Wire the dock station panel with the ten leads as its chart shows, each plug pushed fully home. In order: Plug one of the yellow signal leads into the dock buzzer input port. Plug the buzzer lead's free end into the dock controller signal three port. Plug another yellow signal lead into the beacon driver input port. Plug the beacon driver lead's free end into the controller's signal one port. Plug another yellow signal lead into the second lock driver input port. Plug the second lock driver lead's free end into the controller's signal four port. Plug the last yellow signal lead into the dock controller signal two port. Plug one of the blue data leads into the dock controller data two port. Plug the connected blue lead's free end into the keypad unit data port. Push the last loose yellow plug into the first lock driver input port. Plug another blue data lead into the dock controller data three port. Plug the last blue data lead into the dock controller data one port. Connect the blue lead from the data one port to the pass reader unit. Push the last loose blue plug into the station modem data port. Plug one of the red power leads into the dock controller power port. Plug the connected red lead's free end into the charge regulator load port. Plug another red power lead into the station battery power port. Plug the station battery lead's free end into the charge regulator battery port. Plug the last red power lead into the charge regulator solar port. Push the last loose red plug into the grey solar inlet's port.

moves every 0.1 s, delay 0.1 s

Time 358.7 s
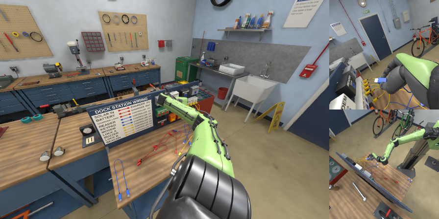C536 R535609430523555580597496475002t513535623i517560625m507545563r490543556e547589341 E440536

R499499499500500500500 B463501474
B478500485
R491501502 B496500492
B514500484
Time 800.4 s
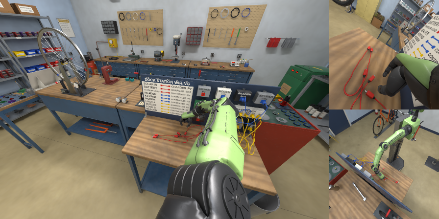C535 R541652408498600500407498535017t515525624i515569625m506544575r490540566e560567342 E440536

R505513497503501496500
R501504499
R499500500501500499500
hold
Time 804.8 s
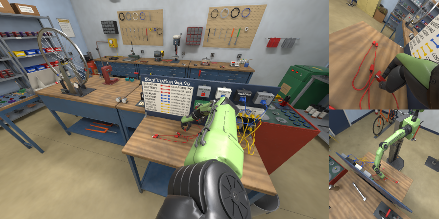C535 R540658404503600496407504537002t515535624i516558625m507545563r490543555e560567342 E440536

R499497499499499500500t501511497i499489496m500500499
Rt504511497i496489496
Ri500489496
hold
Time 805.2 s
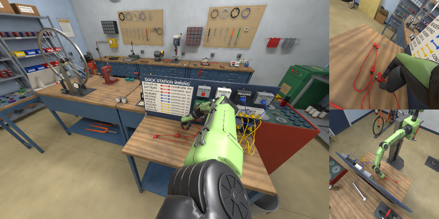C535 R540656404502600494407504536002t515535624i516558625m507545562r490543555e559566342 E440536

hold
hold
hold
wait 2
R496502505503499496500
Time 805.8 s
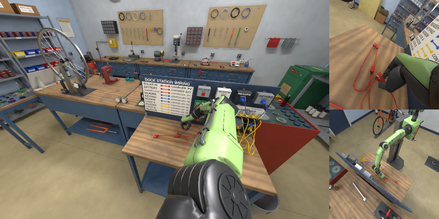C535 R540656404502600494407504536002t517535624i516559625m507545562r490543555e559566342 E440536

R492505510506498491500t501518493i503484493m500500501
R486509516510500489500t501520492i503482492
R483511520514502489500t502522491i504479491
R484511519517505491500t503526489i505475489
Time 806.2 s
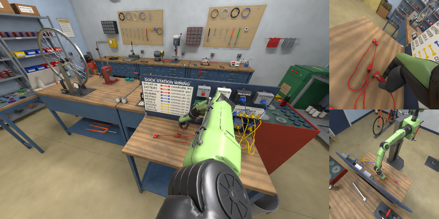C535 R537659408513599503407511536002t516535624i516559625m507545563r490543555e555564344 E440536

R487509516518508495500t503530486i506471485
R491507513518510498500t504533483i507467482
R493506509517512500500t504537480i508464479
R494505507516515502500t505540477i509461475
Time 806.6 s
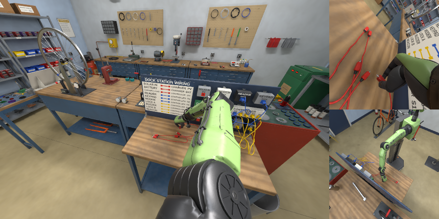C535 R532663416524594526413509549001t517536624i516558625m507545563r490543555e555563344 E440536

R496504505516517504500
R497503504514518504500t503533483i507466481m500500499r500501500
R498502504512519504500t503532484i507467482
R498501505510520505500t503531484
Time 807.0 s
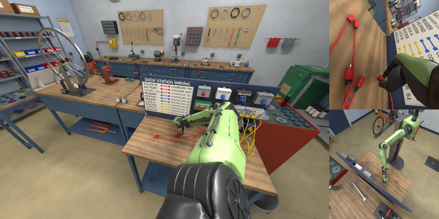C535 R530664419528587540428492569000t517537624i516559625m507545563r490543555e563572339 E440536

R497502506509521505500t502524490i505474488
R497503508507522504500t502523490i505475488
R498503510505523504500t501520492i504478491
R498501512503523504500t502525490i505474488
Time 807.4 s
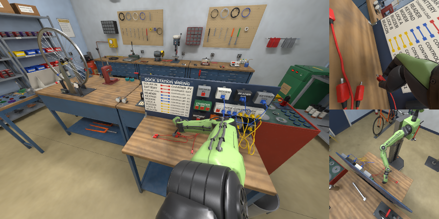C535 R530665421535584541454478586001t516536624i516559625m507545562r490544555e564589333 E440536

R498500512501522504500t502529487i506470485
R498500510499522503500t503533483i506467481m500500501
R499500508496523503500t503532484i506468483
R499500506494522503500t502525489i505475488m500501500
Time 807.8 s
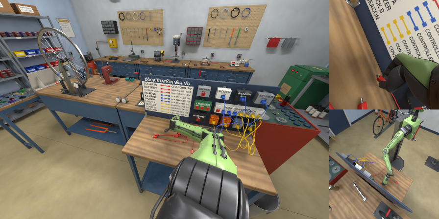C535 R529666426543586528488475596001t516536624i516558625m507545562r490544555e552604332 E440536

R498500503492521503500t503529487i505471485
R496503499490520504500t504533484i507467482
R494506495489518505500t505537480i508464478m500499500
R494509495492512506500t504533484i507467482
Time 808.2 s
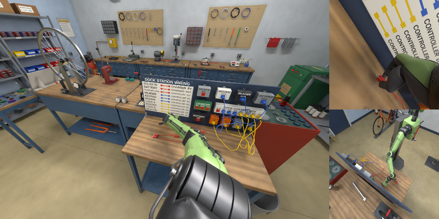C535 R528668426543590502521488597001t515536624i516558625m507546562r490544555e533607336 E440536

R496511496496507505500t503526489i505473487
R498508497499503503500t502519492i504480491
R500502499t502518493i503481492
hold
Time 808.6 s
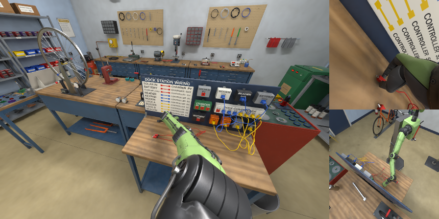C535 R525672424536593490534497594001t515536624i518558625m507545562r490544555e524606338 E440536

Rt504519493
hold
hold
hold
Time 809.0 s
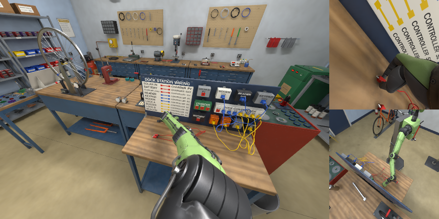C535 R525672424536593490534497594002t514535624i516558625m507545562r490544555e524606338 E440536

Rt502513496i502488496
Rt500503499i500497499
R500499500t500499500i500501500
R500498500t500498500i500502500
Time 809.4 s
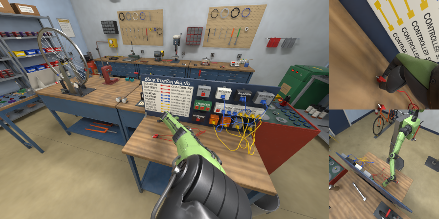C535 R525672424536593490534497594002t514534624i516559625m507545562r490544555e524606338 E440536

Rt500497500i499503500
R500496500t500494500i499505500m500500501r500499501
R501488500501500498500t501495500i500505500m500497504r500498505
R502482500504499497500m500499507
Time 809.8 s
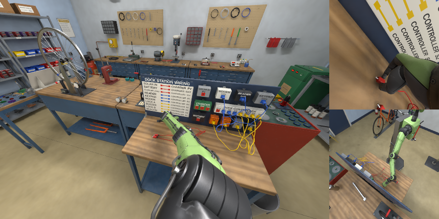C535 R525671424536593490534497594008t514530624i515562625m507545562r490543556e524606339 E440536

R503485499509495496500i500502500m500500505r500499505
R504491496514490497500m499501507r500499505
R504495492515486499500r500499505
R503496490513483501500t500498500i499502500m500500505r500499504
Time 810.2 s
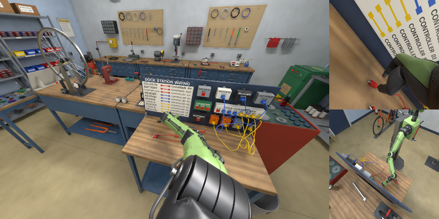C535 R527665424541591505526483595013t515527624i515566625m507543569r490541562e537607335 E440536

R503497489511481503500i500502500
R503498490508481505500
R505500492504481507500
R506501495500482510500
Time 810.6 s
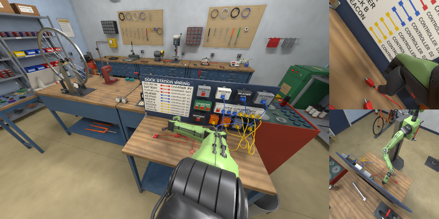C535 R528663421533589531501466594016t515526624i515569625m507543574r490540566e558598331 E440536

R507503498496485513500
R507505502493490515500
R508505503491495518500
R509504504490499521500
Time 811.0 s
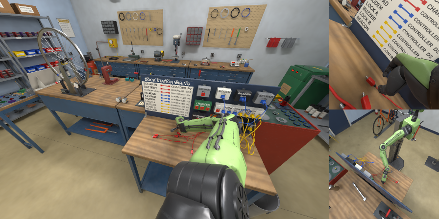C535 R530664420508594533486469594016t515525624i515569625m507543574r490540566e565581335 E440536

R509503504491503523500
R509502502491505523500
R508502501492507523500
R508502501493508523500
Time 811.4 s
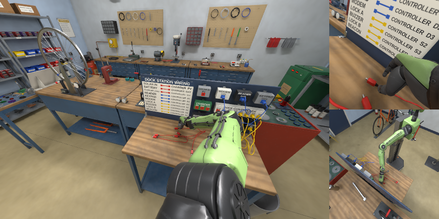C535 R533666421477595519497480598016t515525624i515569625m507543574r490540566e565579335 E440536

R508502500493509523500
R508503499493510523500
R508503498493510523500
R506503498494509522500
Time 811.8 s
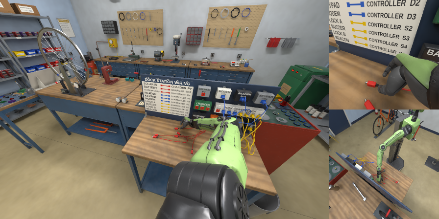C535 R535667421447584514515494599016t515525624i515569625m507543574r490540566e566586332 E440536

R504503498496507517500
R503503498497505512500
R501501499498503506500
hold
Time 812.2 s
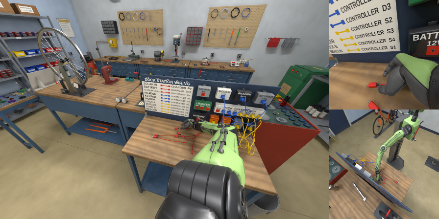C535 R536667420428568514526507596016t515525624i515569625m507543574r490540566e565593330 E440536

hold
hold
hold
R493501500502499500500
R485503501505497500500
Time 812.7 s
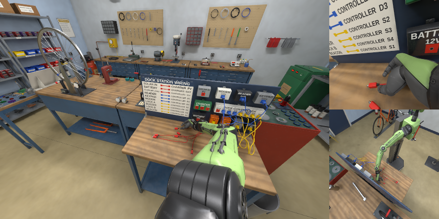C535 R536667421427567515526508596016t515525624i515569625m507543574r490540566e565594329 E440536

R481506501507497499500
R482507502507497499500
R486509501505498499500
R491509500504500500500
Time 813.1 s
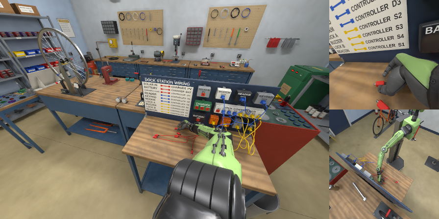C535 R529670421427566518522498598016t515525624i515569625m507543574r490540566e561599329 E440536

R496506500
R499505499
R500502499501500499500
R500501500
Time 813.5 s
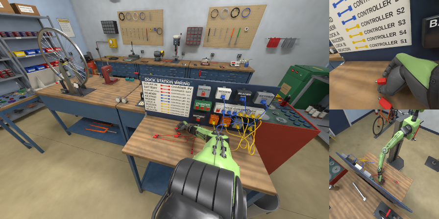C535 R527673421427566520522496597015t515526624i515569625m507543574r490540566e559603328 E440536

Rt499499500
hold
hold
Rt499503500i500497500
Ri500496500
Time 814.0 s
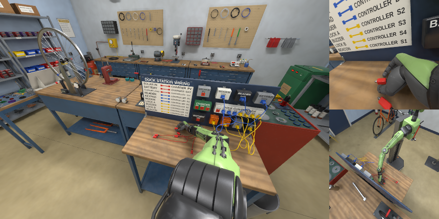C535 R527673421428566520522495597016t516526624i515569625m507543574r490540566e558603328 E440536

Rt499504500i500496500
Rt499504500i500496500
Ri500496500
Rt499503500i500496500
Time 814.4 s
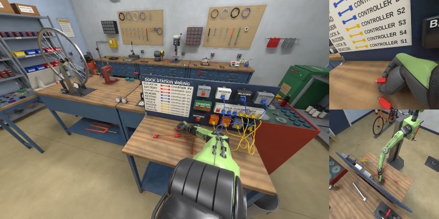C535 R527673421428566520522495597010t516529624i515564625m507543574r490540566e558603328 E440536

Rt498504500i500495500
Ri500495500
Rt499504500i501495500
Rt499504499i501495499
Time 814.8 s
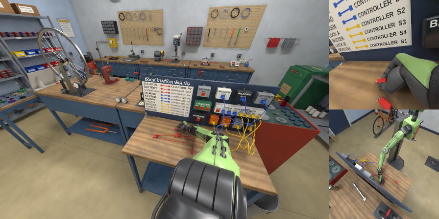C535 R527673421428566520522495597005t516532625i516560626m507543574r490540566e558603328 E440536

Rt500514495i502486494m500500497r500500498
Rt501524491i504478490r500500497
Rt501519493i503483493m500500497
Rt500512496i502490496m500500497r500500497
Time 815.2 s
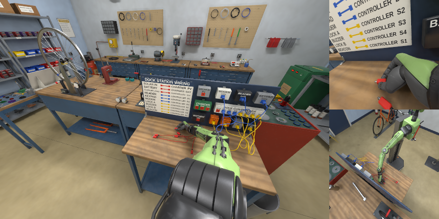C535 R527673421428566520522495597002t517533624i516557625m507544572r490540564e558603328 E440536

Rm500500497r500500497
Rm500500497
Rm500500497r500500497
Rt500514495i502487495m500500497
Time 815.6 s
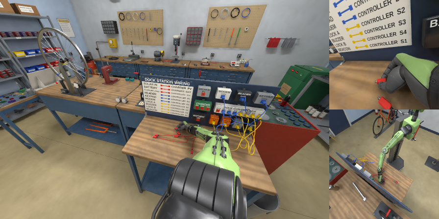C535 R527673421428566520522495597002t517534624i516558625m507544568r490540560e558603328 E440536

Rt501519493i503482493m500500497r500501497
Rm500500497
Rt501520493i503481492r500501498
Rm500501498r500501499
hold
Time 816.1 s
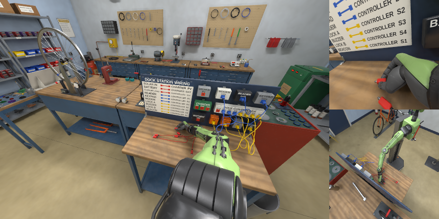C535 R527673421428566520522495597002t517534624i516557625m507544564r490541557e558603328 E440536

Rr500501499
R500498500
R502487502498499500500
R503475505497498499500
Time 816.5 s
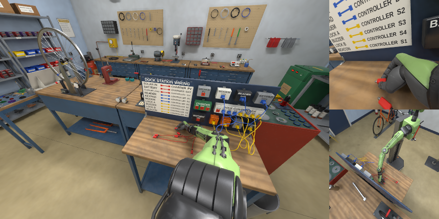C535 R527672421428566519522496597002t516534624i516557625m507545563r490543556e559603328 E440536

R496471506495499495500
R489474505495503491500
R486485503497507489500t502522492i504479491
R488494501501510488500t503526489i505475488
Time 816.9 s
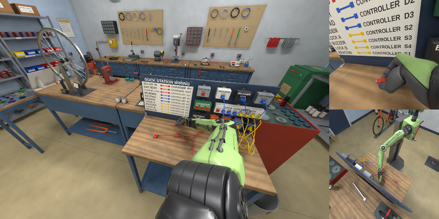C535 R525661424435574516524500597002t516534624i516557625m507545563r490543556e564589332 E440536

R491496499503511488500t503530486i506471485
R493494496504511488500t503529487i506472486r500501500
R496492494505511489500t503524490i505476489m500500499
R498489492507512489500t502521492i504479491
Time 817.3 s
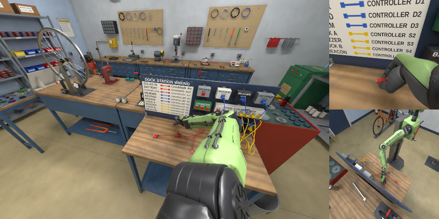C535 R522660423452583529539490592001t516535624i516557625m507545563r490543556e564579336 E440536

R500486491508512489500t503525489i505475488
R503484490509512489500t503530486i506471485
R507482489510513490500t504533483i507467482
R511480487511513490500t504537480i508464478
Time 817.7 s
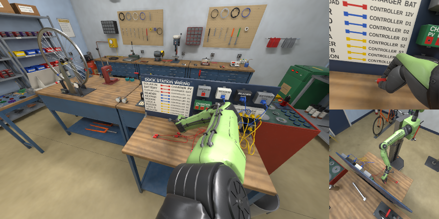C535 R523653420473584547552471581001t517535624i516557625m507545562r490544556e562571340 E440536

R515478486512514489500t505540477i509461474
R519476485514515489500
R523473484516515489500
R527471483516516489500
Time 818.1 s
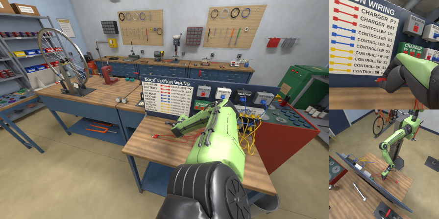C535 R531643415498575566561448560000t517536623i516558625m507545562r490544556e560568341 E440536

R532469482516517489500
R539470482516518488500
R547477485515519488500
R554487488512519490500
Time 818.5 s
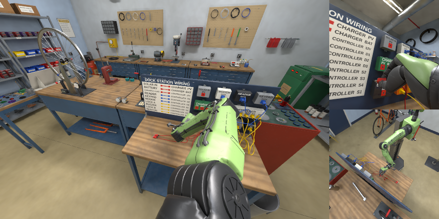C535 R547630408527555579561427530000t517536623i516558625m507545562r490544556e560568341 E440536

R558496492509519493500
R559500495507519497500
R558500498508521500500
R556497499510523501500
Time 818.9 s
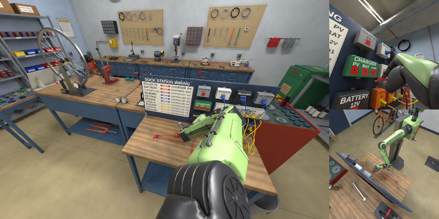C535 R573628405554541573560420502000t517536623i516558625m507545562r490544556e566574336 E440536

R548491500512524501500
R538486502511523501500
R526488509507516502500
R516492514502507504500
